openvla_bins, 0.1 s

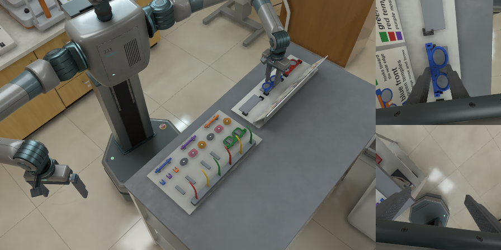R -419 233 1159, 7 57 82, -100 -1 9, 128. L 412 -215 1669, 7 58 81, -72 -54 44, 36. Base. Camera 1316, -7 -58 -81

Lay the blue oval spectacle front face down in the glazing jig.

128 128 128 128 128 128 255 129 128 129 128 128 128 53 128 128 128
